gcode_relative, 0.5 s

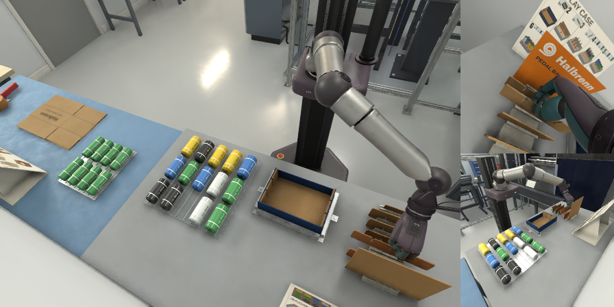R 652 363 86, 0 0 -100, 99 -11 0, 0, tips 15 40 124, 23 54 125, 5 53 125, -10 41 58, -21 38 54. Base. Camera 1073 85 955, -55 -31 -78, -37 92 -11

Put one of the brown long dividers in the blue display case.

G91 G1 X-27.1 Y-117.9 Z47.2 A-0.2 B-1.5 C0.0 S0.0
